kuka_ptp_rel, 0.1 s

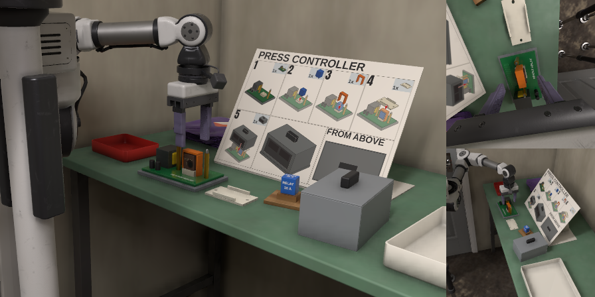R joints -63 103 74 125 70 94 28, 613 -15 97, 1 -1 -100, -100 5 -1, 67. Torso joints 505. Base. Camera -283 -717 394, 79 55 -27, 58 -81 4

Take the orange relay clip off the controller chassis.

PTP_REL {A1 -0.02, A2 -0.40, A3 0.75, A4 0.37, A5 0.73, A6 -0.45, A7 -0.11}
GRIP(37.1)
